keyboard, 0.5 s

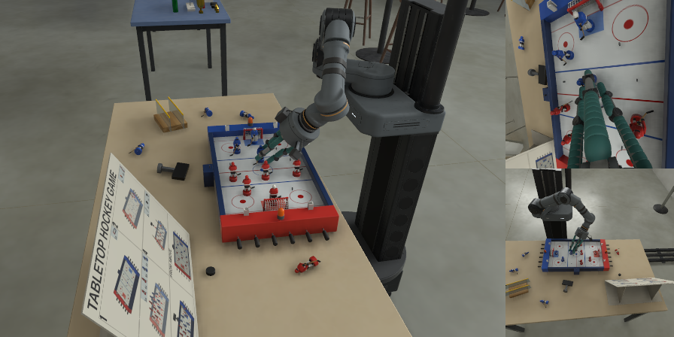R 46 671 1088, -55 75 36, 69 16 70, 31. Base. Camera 739, 1 55 83, 100 -1 0

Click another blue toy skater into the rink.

> f7 x8
